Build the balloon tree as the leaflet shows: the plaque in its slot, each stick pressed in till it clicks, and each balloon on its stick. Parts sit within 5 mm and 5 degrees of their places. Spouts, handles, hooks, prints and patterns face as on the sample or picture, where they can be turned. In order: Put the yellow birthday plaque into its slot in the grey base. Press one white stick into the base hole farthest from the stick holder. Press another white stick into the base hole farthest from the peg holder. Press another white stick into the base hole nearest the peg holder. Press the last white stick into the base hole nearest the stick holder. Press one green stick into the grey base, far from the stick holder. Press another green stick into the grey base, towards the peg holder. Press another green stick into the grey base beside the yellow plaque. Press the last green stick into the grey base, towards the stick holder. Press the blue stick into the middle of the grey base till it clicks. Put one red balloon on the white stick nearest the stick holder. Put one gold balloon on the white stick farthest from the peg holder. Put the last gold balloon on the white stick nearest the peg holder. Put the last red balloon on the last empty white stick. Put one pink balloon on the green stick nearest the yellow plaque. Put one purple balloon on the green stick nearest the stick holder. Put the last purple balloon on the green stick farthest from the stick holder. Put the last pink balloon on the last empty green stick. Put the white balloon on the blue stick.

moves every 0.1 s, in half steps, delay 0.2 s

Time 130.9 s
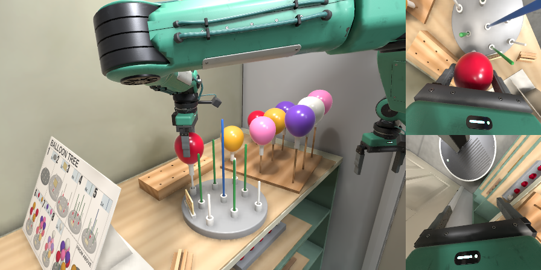C523 R632612426500600500400500500110e699577364 L484588434500600501485501401083e474502347

L500498500
hold
hold
L503498499500500500508
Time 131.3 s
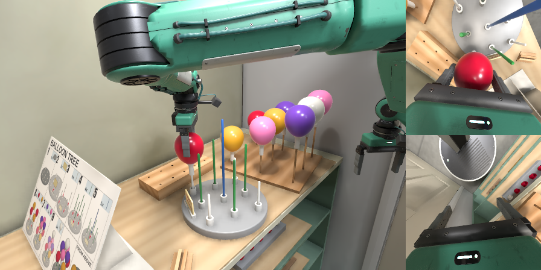C523 R632612426500600500400500500110e698577364 L484588434500600501485501401082e474502346

L503498499500500500528
hold
hold
hold
